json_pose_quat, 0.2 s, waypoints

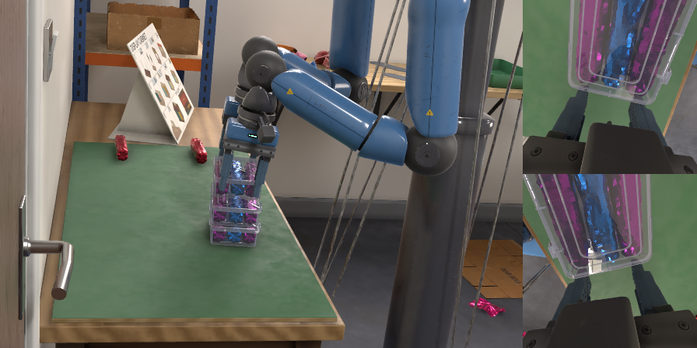R 317 -64 139, 12 -3 -99, 99 -11 12, 54. L 337 109 139, 12 -1 -99, -99 11 -12, 54. Base. Camera 592 1504 639, -20 -93 -32, -98 17 10
{"right": {"position": [0.317, -0.064, 0.139], "rotation": [0.050, 0.744, 0.666, 0.037], "gripper": 0.054}, "left": {"position": [0.337, 0.109, 0.139], "rotation": [0.044, -0.665, 0.745, -0.044], "gripper": 0.054}, "base": [0.000, 0.000, 0.000]}

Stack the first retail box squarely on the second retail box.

{"right": {"position": [0.317, -0.060, 0.128], "rotation": [0.047, 0.744, 0.666, 0.039]}, "left": {"position": [0.336, 0.105, 0.128], "rotation": [0.040, -0.666, 0.744, -0.047]}}
